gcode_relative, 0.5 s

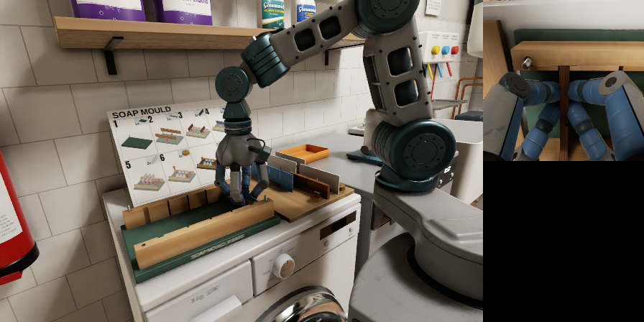R 448 141 59, 2 -1 -100, 78 63 1, 12, tips 0 -14 155, 17 0 156, 0 17 156, -14 0 156. Base. Camera 7 466 327, 76 -57 -30, -61 -79 -7

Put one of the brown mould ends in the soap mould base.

G91 G1 X0.0 Y0.2 Z-0.7 A0.0 B0.0 C0.0 S25.9
M100 (thumb) 0.0 -31.8 14.6
M100 (index) 44.4 -1.0 25.6
M100 (middle) -1.0 44.4 26.6
M100 (ring) -43.9 -1.0 26.7
